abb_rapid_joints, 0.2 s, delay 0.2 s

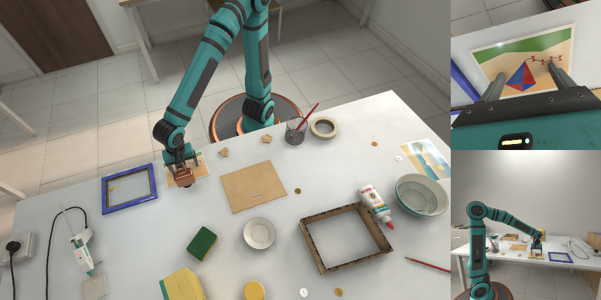R joints 41 -1 122 0 59 -56, 462 -350 15, 1 0 -100, -25 97 0, 88. Base. Camera 998 -122 890, -56 -5 -82, 5 99 -10
MoveAbsJ [41.2,-0.8,122.0,0.4,58.5,-55.6], vmax, fine, tool0;
g_MoveTo 88.5;
Set_base [0.0,0.0,0.0];

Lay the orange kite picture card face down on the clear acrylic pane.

MoveAbsJ [45.4,-3.1,124.9,-0.1,58.3,-59.0], vmax, fine, tool0;
Set_base [-0.1,0.1,0.0];
